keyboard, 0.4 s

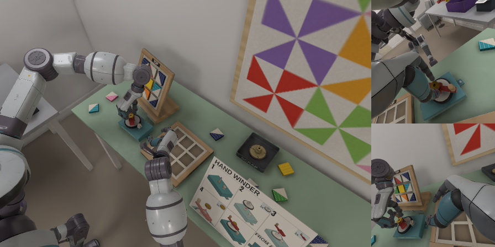R -149 919 594, -52 57 64, 78 0 62, 28, tips 21 24 153, 22 91 155, 9 54 92. L -315 993 769, 0 100 1, 72 -1 70, 16, tips 22 -32 153, 23 -82 154, 9 -56 79. Base. Camera 1099, -2 81 58, 100 2 0

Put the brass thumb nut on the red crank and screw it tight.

L> d1 r1 w1 q46 z2 thumb 0 1 0 index 0 -1 0 middle 0 0 7
